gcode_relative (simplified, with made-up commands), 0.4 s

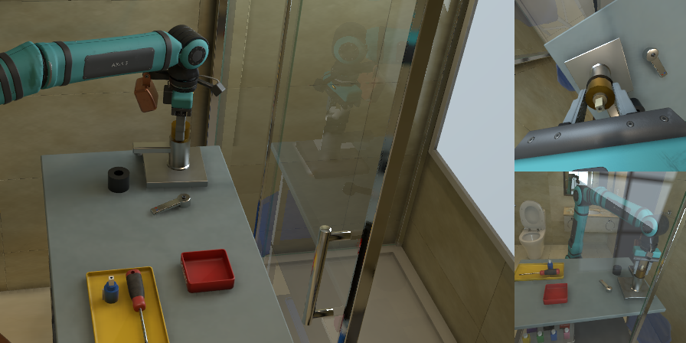R 603 421 973, 0 0 -100, 1 -100 0, 45. Base. Camera 644 -1308 2104, 7 81 -58, 99 -1 11

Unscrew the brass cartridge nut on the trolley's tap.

G91 G1 X-0.1 Y0.1 Z1.0 A0.0 B0.0 C0.0 S57.9
